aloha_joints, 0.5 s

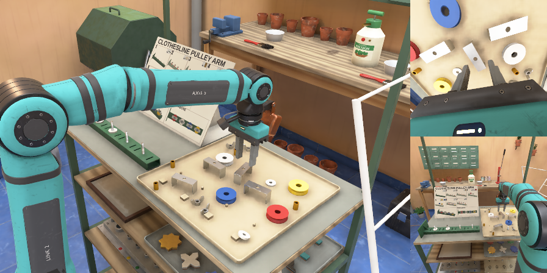R joints 2 -1 102 0 79 -6, 647 -20 69, -1 1 -100, -7 100 1, 43. Camera -21 -685 667, 53 69 -49, 80 -61 2
[0.037, -0.013, 1.776, 0.007, 1.381, -0.108, 0.39]

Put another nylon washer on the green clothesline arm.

[0.152, 0.058, 1.708, -0.002, 1.374, -0.222, 0.39]
